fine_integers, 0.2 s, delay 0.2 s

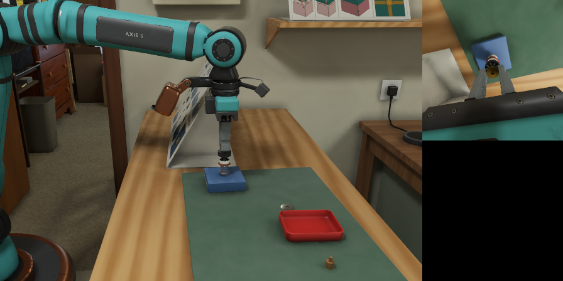R 784 5 116, 0 0 -100, 24 -97 0, 23. Base. Camera 901 -863 450, -16 92 -35, 99 17 0
78437,531,11643,-31181,-3838,33,2346,0,0,0

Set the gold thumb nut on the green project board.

78399,519,11611,-30949,-5402,43,1598,9,0,1
